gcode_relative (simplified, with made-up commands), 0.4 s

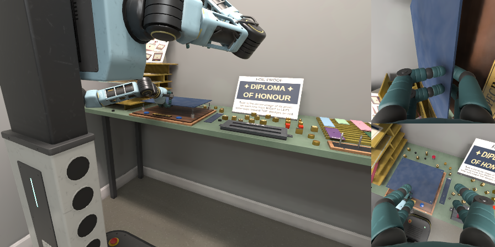R 533 -117 1177, 58 21 -79, 34 -94 0, 79, tips 18 -48 131, 19 48 131, -19 48 131, -19 -48 131. L 544 54 887, 91 0 -42, -42 4 -90, 0, tips 19 17 132, 19 12 108, -19 13 109, -19 20 133. Base. Camera -350 -513 1074, 85 44 -29, 46 -89 2

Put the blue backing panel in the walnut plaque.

T1 G91 G1 X0.0 Y0.0 Z0.0 A0.0 B0.0 C0.0 S79.7
T2 G91 G1 X0.6 Y0.4 Z-11.0 A-0.1 B1.1 C0.0 S0.0
